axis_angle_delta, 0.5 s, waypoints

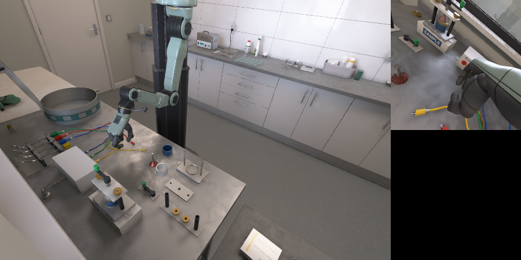R 424 -384 79, 0 9 -100, 65 -76 -7, 13, tips 22 34 128, 23 79 131, 8 52 89, -13 48 79. Base. Camera 1231 -344 745, -74 32 -59, 35 94 7

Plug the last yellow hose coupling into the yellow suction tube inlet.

position: -1.8 4.6 -3.0; rotation: -0.04 -0.11 0.99 34.4; gripper: 1.3; thumb: -0.1 0.0 0.0; index: 0.0 0.0 0.0; middle: 0.0 0.1 0.0; ring: 0.0 0.0 0.0
base: 0.0 0.0 0.0
